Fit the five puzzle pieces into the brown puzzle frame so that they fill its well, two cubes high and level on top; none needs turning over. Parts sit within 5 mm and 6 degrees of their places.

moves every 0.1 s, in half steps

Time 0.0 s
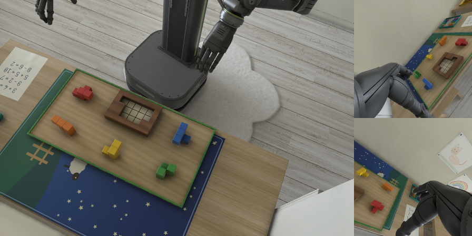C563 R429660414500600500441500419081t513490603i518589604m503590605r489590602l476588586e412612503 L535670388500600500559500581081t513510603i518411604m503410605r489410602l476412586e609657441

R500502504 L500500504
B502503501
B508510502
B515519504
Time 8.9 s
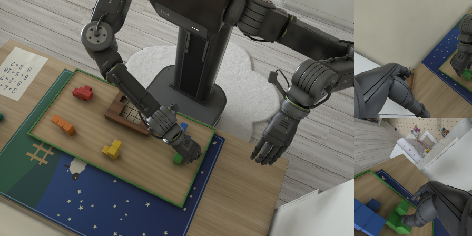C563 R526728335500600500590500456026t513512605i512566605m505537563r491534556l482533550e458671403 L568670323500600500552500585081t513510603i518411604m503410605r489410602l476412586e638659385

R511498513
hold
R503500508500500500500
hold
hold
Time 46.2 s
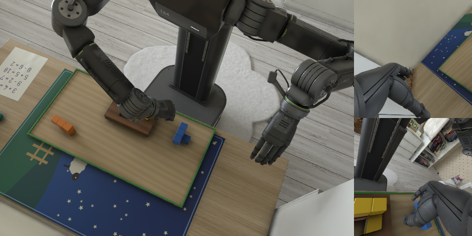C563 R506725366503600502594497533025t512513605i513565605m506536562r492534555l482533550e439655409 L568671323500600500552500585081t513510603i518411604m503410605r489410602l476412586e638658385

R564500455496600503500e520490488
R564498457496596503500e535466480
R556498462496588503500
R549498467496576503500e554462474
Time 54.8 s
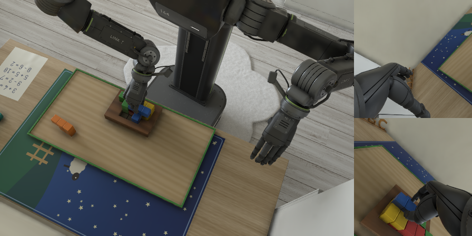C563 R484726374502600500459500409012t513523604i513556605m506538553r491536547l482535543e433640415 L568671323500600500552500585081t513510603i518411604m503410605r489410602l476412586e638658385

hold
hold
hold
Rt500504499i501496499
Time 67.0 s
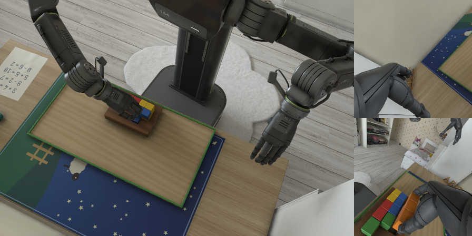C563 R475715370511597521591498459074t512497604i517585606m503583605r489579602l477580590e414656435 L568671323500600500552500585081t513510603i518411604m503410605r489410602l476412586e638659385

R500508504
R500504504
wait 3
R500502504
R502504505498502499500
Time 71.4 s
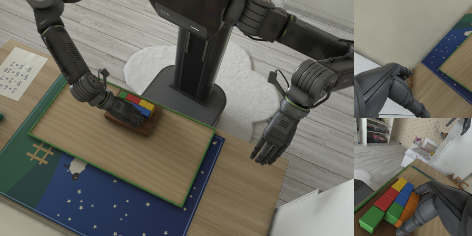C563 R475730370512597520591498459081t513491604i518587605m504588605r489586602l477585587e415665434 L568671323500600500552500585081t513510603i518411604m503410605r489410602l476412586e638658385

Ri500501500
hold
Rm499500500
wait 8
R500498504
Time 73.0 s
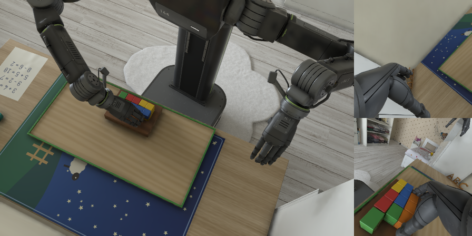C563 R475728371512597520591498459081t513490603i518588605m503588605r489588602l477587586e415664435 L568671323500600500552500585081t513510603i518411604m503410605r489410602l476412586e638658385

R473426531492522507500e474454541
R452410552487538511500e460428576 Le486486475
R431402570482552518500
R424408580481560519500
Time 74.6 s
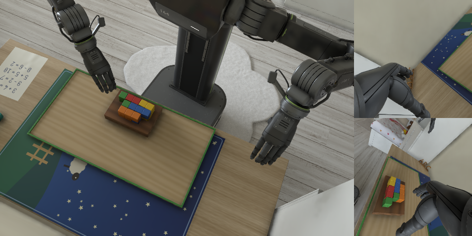C563 R457702388500600500561500421081t513490603i518588605m503588605r489588602l477587586e404644471 L568671323500600500552500585081t513510603i518411604m503410605r489410602l476412586e638658385

hold
hold
hold
hold
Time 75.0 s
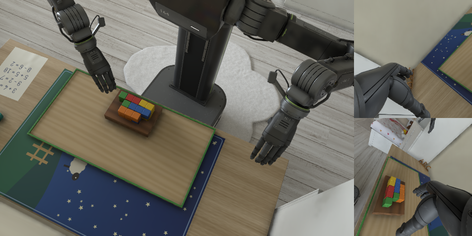C563 R457702388500600500561500421081t513490603i518588605m503588605r489588602l477587586e404644471 L568671323500600500552500585081t513510603i518411604m503410605r489410602l476412586e638658385

done
